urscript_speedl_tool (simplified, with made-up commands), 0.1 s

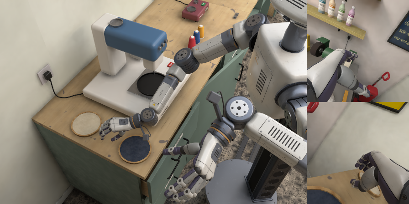R -255 1136 760, -61 79 -10, -78 -62 -14, 38, tips 15 21 124, 21 74 125, 4 74 125, -12 74 122, -27 77 110. L 12 639 327, -88 48 -8, -4 10 99, 96, tips 15 12 123, 21 -106 124, 4 -106 125, -13 -107 122, -28 -104 102. Camera 1203, -3 76 65, 100 4 0

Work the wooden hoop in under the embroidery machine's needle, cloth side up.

right: speedl(in_tool([-0.001, -0.018, 0.024, 0.00, 0.00, 0.00]), a=5)
right: rq_move(151)
right: set_thumb([0.000, 0.000, 0.000])
right: set_index([0.000, 0.000, 0.000])
right: set_middle([0.000, 0.000, 0.000])
right: set_ring([0.000, 0.000, 0.000])
right: set_little([0.000, 0.000, 0.000])
left: speedl(in_tool([0.000, 0.000, 0.000, 0.00, 0.00, 0.00]), a=5)
left: rq_move(0)
left: set_thumb([0.000, 0.000, 0.000])
left: set_index([0.000, 0.000, 0.000])
left: set_middle([0.000, 0.000, 0.000])
left: set_ring([0.000, 0.000, 0.000])
left: set_little([0.000, 0.000, 0.000])
